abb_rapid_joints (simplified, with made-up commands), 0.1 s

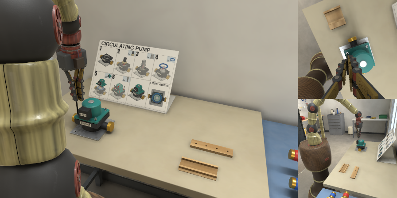R joints -46 14 26 92 0 47 138, 428 412 168, 1 1 -100, 100 -4 1, 4. Torso joints 259. Base. Camera -78 -266 618, 72 49 -49, 58 -81 4
MoveAbsJ [-45.9,13.8,25.5,92.5,0.2,47.2,138.1], v10, fine, tool0;
g_MoveTo 3.9;
Set_torso [258.6];
Set_base [0.0,0.0,0.0];

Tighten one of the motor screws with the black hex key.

MoveAbsJ [-45.8,14.1,25.3,92.1,0.4,48.0,134.5], v20, fine, tool0;
g_MoveTo 0.0;
